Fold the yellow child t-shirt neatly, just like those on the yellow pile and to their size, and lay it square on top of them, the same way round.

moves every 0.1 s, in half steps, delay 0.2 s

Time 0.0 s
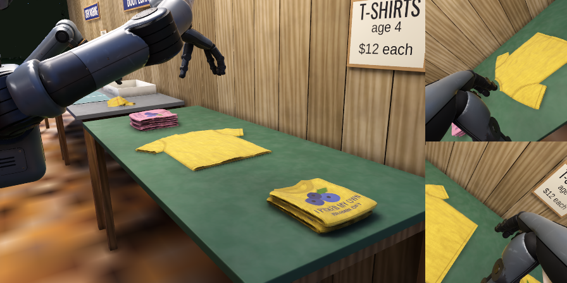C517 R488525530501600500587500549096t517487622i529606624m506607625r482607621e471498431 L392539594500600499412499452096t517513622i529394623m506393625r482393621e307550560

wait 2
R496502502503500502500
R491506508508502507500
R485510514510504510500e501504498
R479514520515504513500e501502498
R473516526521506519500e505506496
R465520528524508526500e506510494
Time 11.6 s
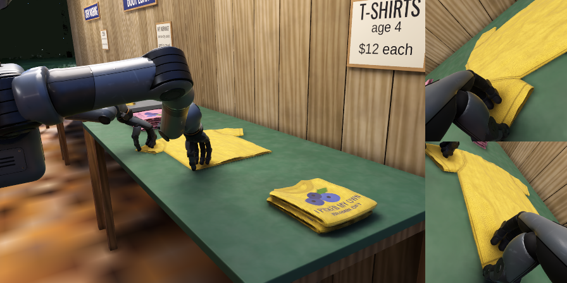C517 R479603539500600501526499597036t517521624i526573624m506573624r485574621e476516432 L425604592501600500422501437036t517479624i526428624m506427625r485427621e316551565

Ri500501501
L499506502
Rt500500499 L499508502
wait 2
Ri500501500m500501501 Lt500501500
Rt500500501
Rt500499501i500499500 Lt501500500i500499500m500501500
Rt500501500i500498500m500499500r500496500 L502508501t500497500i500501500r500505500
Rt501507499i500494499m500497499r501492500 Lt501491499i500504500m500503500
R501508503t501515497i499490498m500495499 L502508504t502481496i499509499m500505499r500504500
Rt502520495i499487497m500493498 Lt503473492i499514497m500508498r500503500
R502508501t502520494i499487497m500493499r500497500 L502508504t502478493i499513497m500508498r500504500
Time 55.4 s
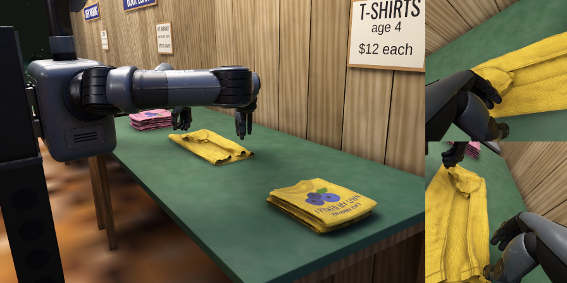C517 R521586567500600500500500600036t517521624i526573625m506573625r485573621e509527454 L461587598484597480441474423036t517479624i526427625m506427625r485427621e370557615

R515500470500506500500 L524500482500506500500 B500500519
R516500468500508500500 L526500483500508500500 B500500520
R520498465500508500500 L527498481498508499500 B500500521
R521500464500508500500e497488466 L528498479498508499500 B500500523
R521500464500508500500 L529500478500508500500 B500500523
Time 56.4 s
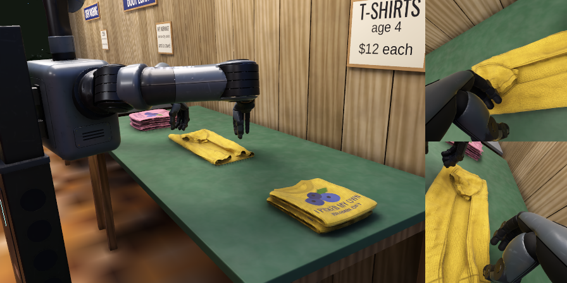C517 R519586570500600500497500600036t517521624i526573625m506573625r485573621e513524457 L459587599484596479443474422036t517479624i526427625m506427625r485427621e367560612

R525500457500508500500 L535498476500510500500 B500500525
R525500457500508500500 L535500476500510500500 B500500524
R523500456499510502500 L535500476500508500500 B500500524
R525498457499510502500 L535500476500508500500 B500500523
R525498457500510500500 L535498476500510500500 B500500523
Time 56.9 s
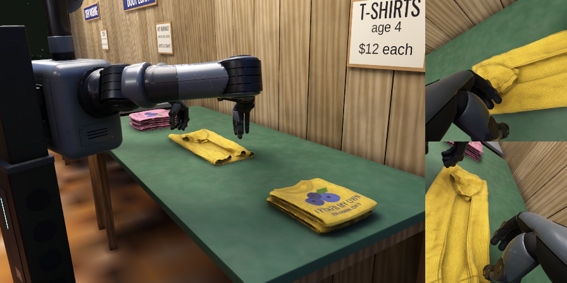C517 R519586570500600500497500600036t517521624i526573625m506573625r485573621e515522457 L459587599484597479443474422036t517479624i526427625m506427625r485427621e367561609

R524500458498510499500 L535500476500510500500 B500500522
R523500460498508499500e490482469 L534500478499508497500 B500500521
R523500460500508500500 L533500480499508497500e528494500 B500500519
R522498462500508500500 L531500479500508500500 B500500518
R519500463500508500500 L528498479500508500500 B500500517
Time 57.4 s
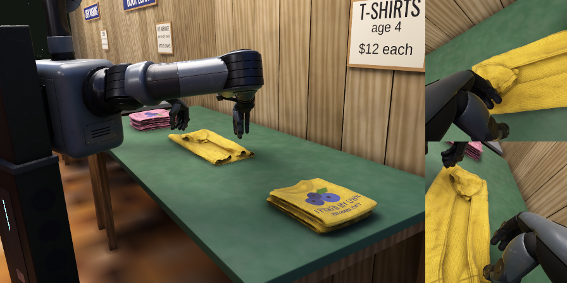C517 R519586570500600500498500600036t517521624i526573625m506573625r485573621e515518458 L459587599484597479443474422036t517479624i526427625m506427625r485427621e366561607

R519500467500506500500 L527500481500508500500 B500500516
R517500471500506500500 L526500483500508500500 B500500514
R516500472500506500500 L522500485500506500500 B500500513
R514500471500506500500 L521498484500506500500 B500500511
R512500475500506500500 L519498488 B500500510
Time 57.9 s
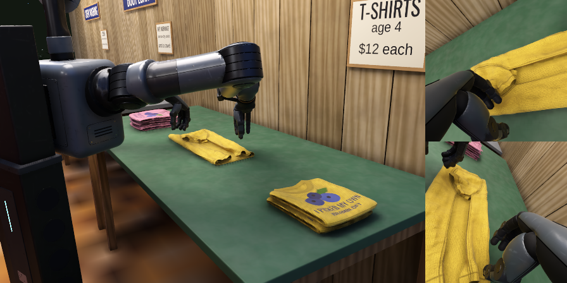C517 R520585569500600500498500600036t517521624i526573625m506573625r485573621e515515457 L460587599484596479442474423036t517479624i526427625m506427625r485427621e367559605

R512500479 L516500488501504498500 B500500508
R510500483499504502500 L513500489501504498500 B500500506
R508500486 L512500491500504500500 B500500504
R507500488500502500500 L510500494
R506500490 L507500495500502500500
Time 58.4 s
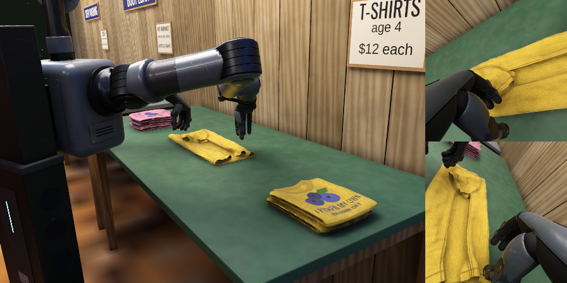C517 R520586567499600500500500600036t517521624i526573625m506573625r485573621e514513456 L461587598484597480441474423036t517479624i526427625m506427625r485427621e367559603

R502500492498502499500 L505500496
R501500494 L505500496
L501500498
hold
hold
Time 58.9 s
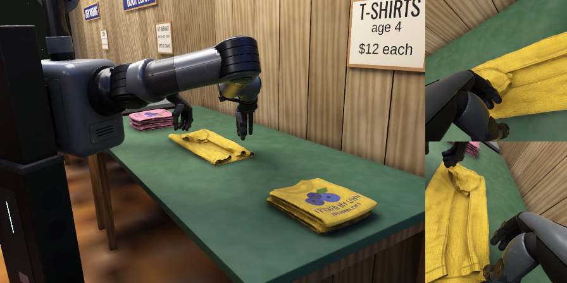C517 R521586565500600499501501600036t517521624i526573625m506573625r485573621e513512455 L463587597484597480440474424036t517479624i526427625m506427625r485427621e369559603

R500500500500498500500 L504496493501498498500
R500502500500494500500 L512494484503494499500
R502504501500490500500 L519490474504490498500
R501504503500486500500 L524488466506486497500
R501506503500484500500 L530488457506482497500
